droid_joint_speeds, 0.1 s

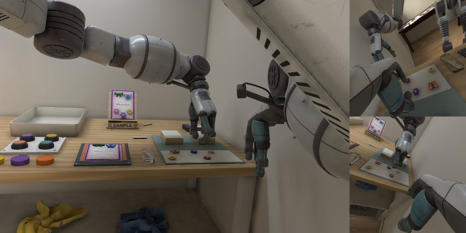R joints 6 44 12 124 43 -70 9, 536 -425 52, 1 0 -100, 99 12 1, 79, tips 22 8 153, 30 108 154, 6 108 154. L joints 90 -9 -82 40 106 -87 -100, 686 -263 40, -2 -2 -100, 83 56 -2, 17, tips 24 -32 133, 25 -85 135, 8 -54 92. Torso joints 496. Base. Camera -132 -341 279, 96 20 -20, 21 -97 7

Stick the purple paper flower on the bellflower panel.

[0.00, 0.00, 0.00, 0.00, 0.00, 0.00, 0.00, 0.33, 0.000, 0.000, 0.000, 0.000, 0.000, 0.000, 0.000, 0.000, 0.000, -0.16, 0.09, -0.02, 0.06, -0.09, 0.09, -0.08, 0.86, 0.000, 0.000, 0.000, 0.000, 0.000, 0.000, 0.000, 0.000, 0.000, 0.000, 0.000, 0.000, 0.00]
